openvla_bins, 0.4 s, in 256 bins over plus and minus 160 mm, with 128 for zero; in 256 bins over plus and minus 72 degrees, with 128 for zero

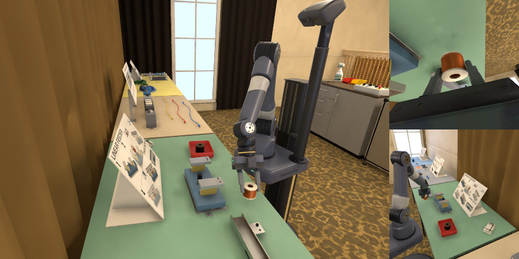R 205 220 825, 6 99 -15, 99 -4 14, 49. Base. Camera 586, 2 -93 -38

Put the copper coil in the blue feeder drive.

113 98 122 127 149 136 91 128 128 128
